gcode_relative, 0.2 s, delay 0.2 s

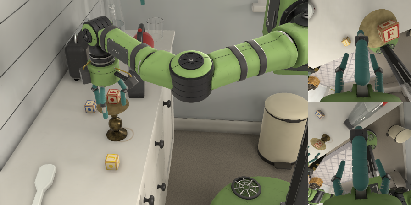R 513 -152 342, 0 0 -100, 0 -100 0, 102. L 573 207 156, 0 0 -100, 1 -100 0, 72. Camera 309 988 738, 14 -80 -58, -99 -14 -5

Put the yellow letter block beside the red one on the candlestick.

T1 G91 G1 X0.0 Y0.2 Z0.0
T2 G91 G1 X-4.2 Y31.4 Z-25.6
